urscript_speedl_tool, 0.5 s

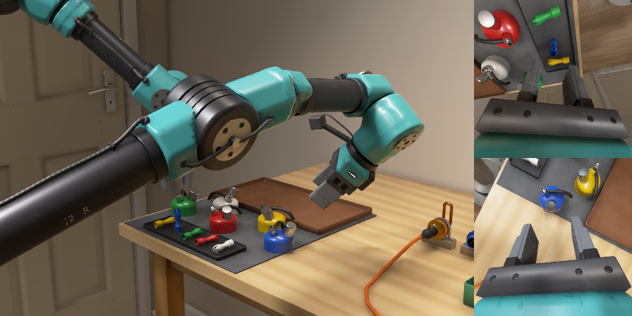R 158 380 1167, -61 73 31, 22 -22 95, 50. L -131 399 1294, 1 100 0, -96 1 -29, 34. Camera 1366, 0 26 97, 100 1 0

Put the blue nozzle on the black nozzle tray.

speedl(in_tool([0.000, 0.000, 0.000, 0.00, 0.00, 0.00]), a=5) # right
rq_move(119) # right
speedl(in_tool([0.000, 0.000, -0.037, 0.00, 0.00, 0.00]), a=5) # left
rq_move(162) # left
